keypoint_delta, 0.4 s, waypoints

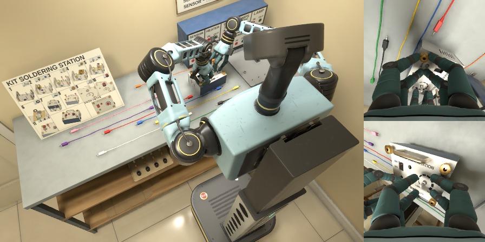R 122 870 881, -37 87 -34, 64 50 59, 22, tips 19 -19 131, 19 19 131, -19 19 131, -19 -19 131. L 56 874 799, 4 100 7, -82 -1 57, 12, tips 19 14 131, 19 -15 130, -19 -7 131, -19 5 131. Base. Camera 963, -4 84 54, 100 5 0

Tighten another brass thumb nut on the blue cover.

R501513502482486481518515514i500528503m500528503r500501500 L503501495538500481480500478t500493497i500510496m500512494r500488494 B500500500
